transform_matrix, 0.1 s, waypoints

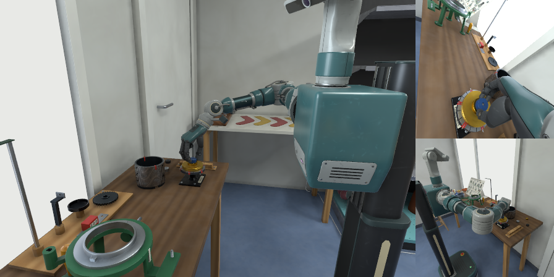R 455 -293 99, 2 3 -100, 74 68 4, 22, tips 16 28 124, 24 64 125, 6 65 125, -10 43 56, -22 42 51. Base. Camera 236 613 469, 16 -94 -29, -99 -17 0
matrix: -0.678 0.735 0.022 0.455 0.735 0.677 0.033 -0.293 0.009 0.039 -0.999 0.099; gripper: 0.022; thumb: 0.016 0.028 0.124; index: 0.024 0.064 0.125; middle: 0.006 0.065 0.125; ring: -0.010 0.043 0.056; little: -0.022 0.042 0.051
base: 0.000 0.000 0.000

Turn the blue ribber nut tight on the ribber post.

matrix: -0.680 0.733 0.025 0.455 0.733 0.679 0.032 -0.292 0.006 0.039 -0.999 0.100; gripper: 0.009; ring: -0.010 0.042 0.056
base: -0.001 0.000 -0.001
